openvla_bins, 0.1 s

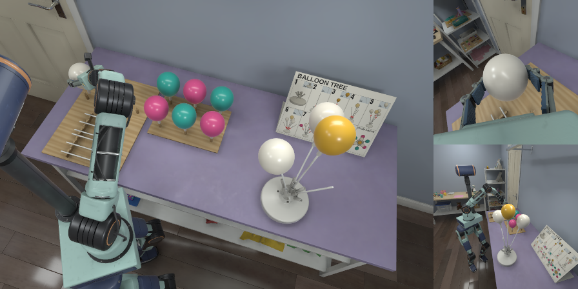R -576 -293 1305, -63 -21 75, 69 -60 41, 96. Base. Camera 1225, 5 -49 -87

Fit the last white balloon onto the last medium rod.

144 135 120 126 127 131 169 128 128 128
